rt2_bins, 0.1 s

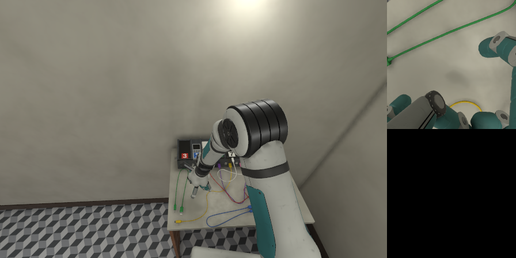R 490 241 84, 9 18 -98, 22 -96 -16, 39, tips 0 28 100, 56 -18 146, 16 22 108, -16 22 108, -56 -18 146. Base. Camera 25 198 922, 72 8 -69, 11 -99 0

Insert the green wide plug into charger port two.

0 121 131 125 126 130 160 193 128 128 128 128 128 128 128 128 128 128 128 128 128 128 128 128 128 128
